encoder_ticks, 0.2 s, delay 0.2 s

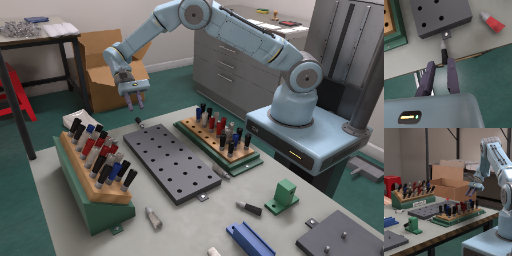R joints 36 58 -10 72 11 105 3, 560 -278 855, 9 73 -68, 99 -12 0, 25. Torso joints 466. Base. Camera 879 525 1307, -49 -69 -53, -83 56 3
2456,2709,1938,2865,2177,3239,2081,25,466,0,0,2048

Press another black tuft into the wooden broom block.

2433,2719,1935,2912,2232,3171,2087,25,466,0,0,2048
